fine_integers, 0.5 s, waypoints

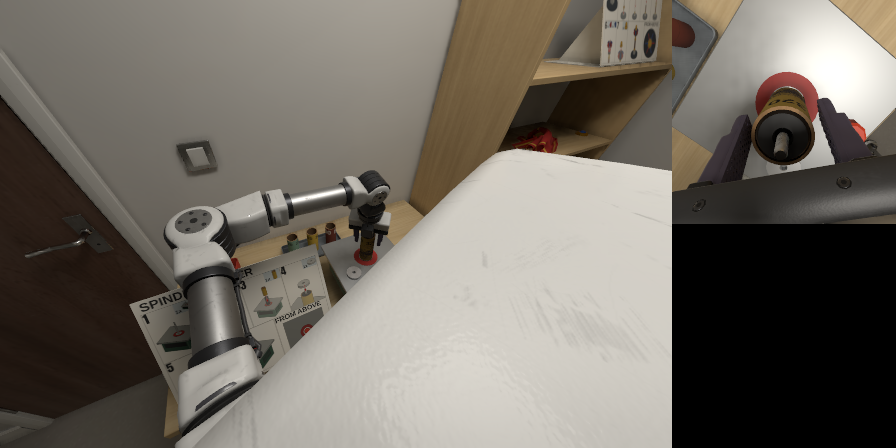R 489 -500 204, 9 -20 -98, -89 -45 1, 59. Base. Camera 227 -63 704, 51 -56 -66, -74 -67 0
48941,-50006,20390,25599,-15761,2818,5900,0,0,0

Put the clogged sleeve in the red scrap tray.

48942,-49961,20397,25565,-15805,2829,5500,5,-8,-1
